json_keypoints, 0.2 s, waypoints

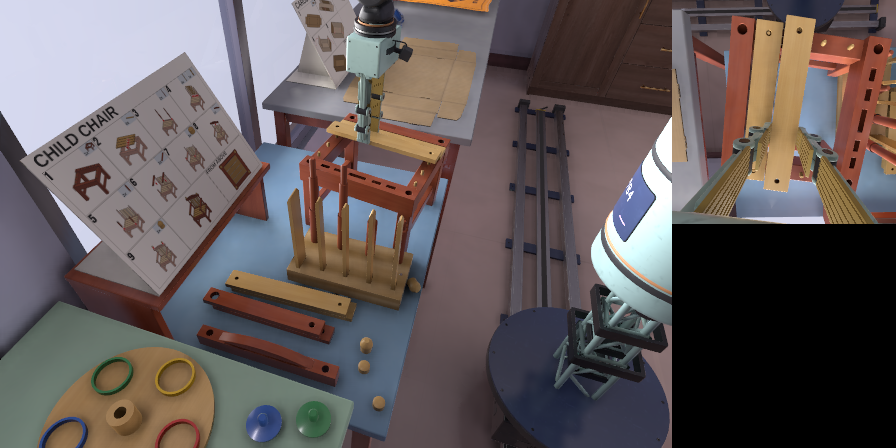R 709 -133 253, 0 0 -100, 15 99 0, 45. Base. Camera 479 778 819, 24 -68 -70, -94 -33 0
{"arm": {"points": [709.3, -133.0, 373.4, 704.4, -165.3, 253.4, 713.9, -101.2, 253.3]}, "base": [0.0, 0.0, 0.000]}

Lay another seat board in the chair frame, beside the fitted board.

{"arm": {"points": [709.3, -133.0, 363.4, 705.4, -160.0, 243.4, 712.9, -106.4, 243.3]}, "base": [-0.1, 0.0, 0.000]}
